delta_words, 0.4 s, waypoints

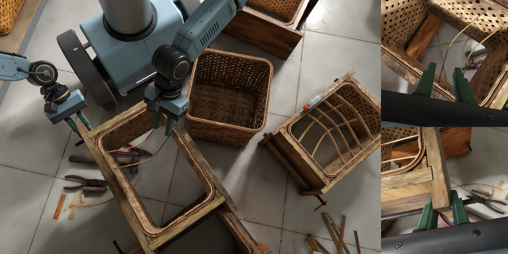R -324 809 220, 39 70 -60, -84 0 -54, 21. L -71 728 210, -15 85 -51, -82 18 55, 30. Camera 1179, 1 96 28, 100 -1 0

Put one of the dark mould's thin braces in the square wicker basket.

R left 1 up 6 away 1 tipaway 0 close 20 L right 1 down 23 near 6 tipaway 4 tipright 3
